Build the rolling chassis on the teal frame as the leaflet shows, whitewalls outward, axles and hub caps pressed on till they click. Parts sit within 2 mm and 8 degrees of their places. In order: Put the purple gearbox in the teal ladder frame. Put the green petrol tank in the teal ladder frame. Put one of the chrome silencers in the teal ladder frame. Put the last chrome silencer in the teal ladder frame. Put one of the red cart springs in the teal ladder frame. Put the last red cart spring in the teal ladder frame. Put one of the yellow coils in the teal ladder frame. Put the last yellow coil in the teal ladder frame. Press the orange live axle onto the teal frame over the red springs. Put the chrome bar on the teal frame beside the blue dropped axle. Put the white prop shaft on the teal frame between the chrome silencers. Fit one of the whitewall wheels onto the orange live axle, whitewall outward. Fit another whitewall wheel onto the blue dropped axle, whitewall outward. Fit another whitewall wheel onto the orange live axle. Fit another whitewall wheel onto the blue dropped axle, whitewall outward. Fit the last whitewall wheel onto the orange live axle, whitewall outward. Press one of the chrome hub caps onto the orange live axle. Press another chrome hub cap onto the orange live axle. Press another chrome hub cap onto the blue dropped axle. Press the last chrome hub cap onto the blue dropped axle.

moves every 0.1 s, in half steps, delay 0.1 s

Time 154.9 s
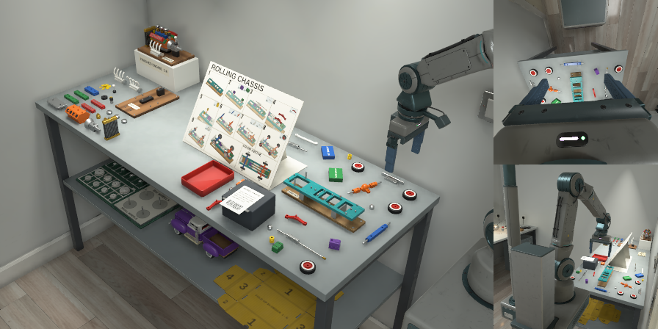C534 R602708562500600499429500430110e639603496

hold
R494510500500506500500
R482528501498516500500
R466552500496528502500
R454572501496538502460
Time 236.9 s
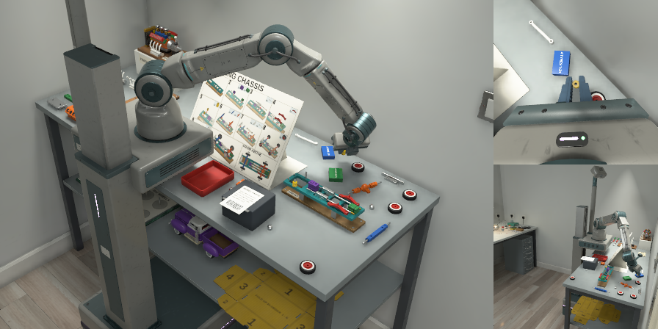C534 R580768662486579560598500522012e523660641

R408466401498450502500
R408466401500450504500
R409466403502452504500
R421470413504458504500
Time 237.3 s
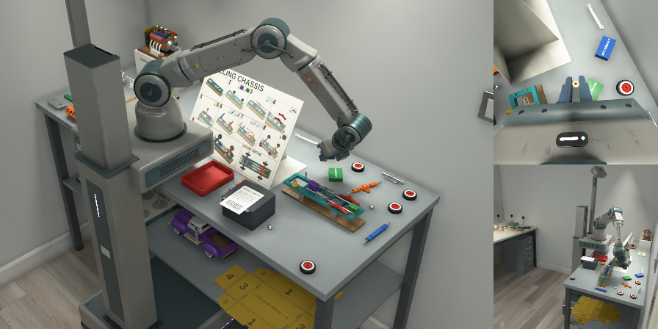C534 R561761641466579551584501554012e519654634

R434478430504466504500
R456498455504476502500
R477514475502488502500
R493516490500494502500
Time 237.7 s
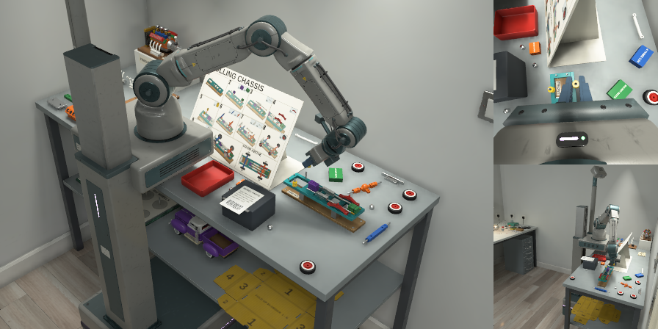C534 R549758628454577545571500571012e517653630

hold
hold
hold
hold
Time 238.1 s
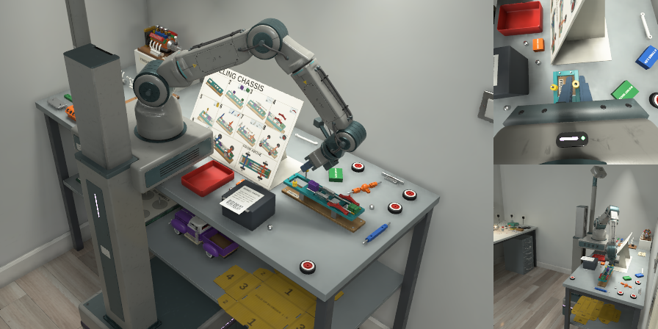C534 R549760627453577544569501572012e518654630

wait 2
R498504502
R498508504
R500510504
R500510502
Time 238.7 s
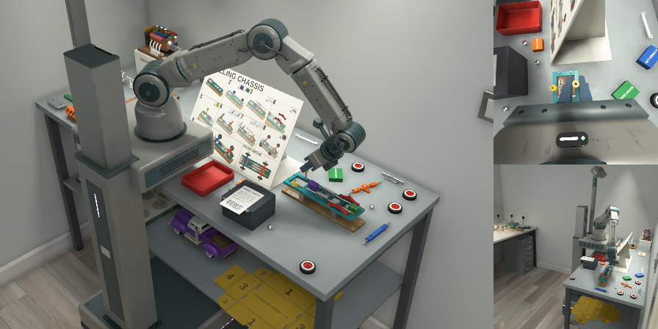C534 R548761628453577544570501572012e518654630

R500512500
R500514500
R500516500
R500520500
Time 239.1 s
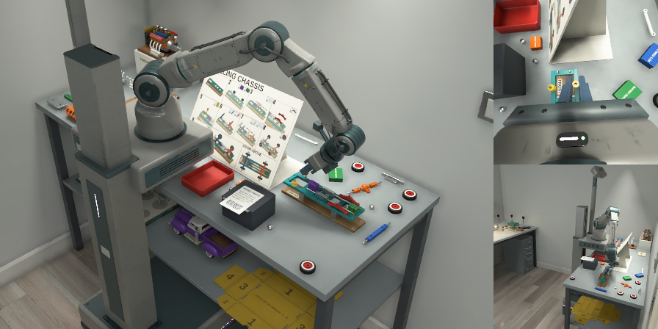C534 R549764628453577544570501572012e519656630

R500520500
R500518500
R500510500
hold
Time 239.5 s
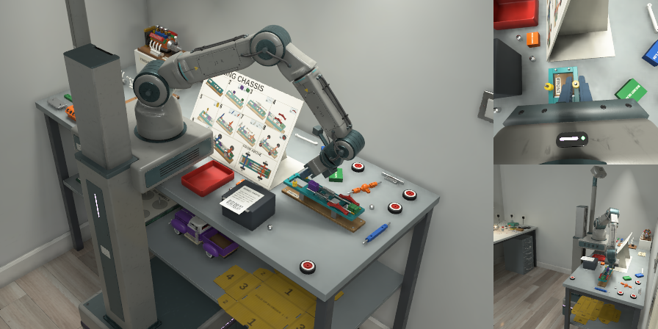C534 R548767628453577544570501572012e520658630

hold
hold
hold
R500500500500500500514
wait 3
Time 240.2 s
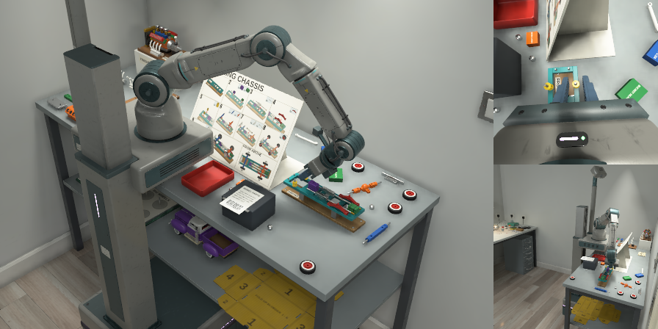C534 R549767628453577544570501572026e520659630

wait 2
R498482500
R500462498
R509440490500494494500
R519432479503486486514
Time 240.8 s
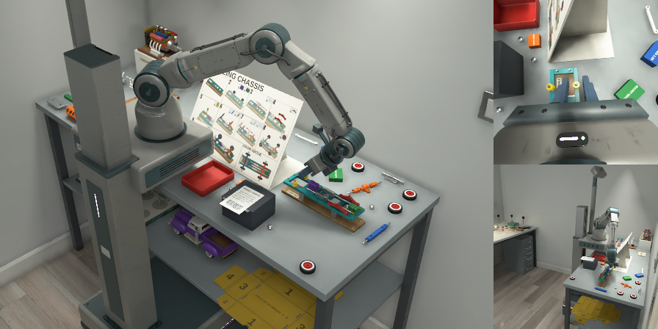C534 R549762628453577544569501572026e518654630

R541440456503470474500
R556458435504456464500
R566480426504448458500
R568494424502446458500
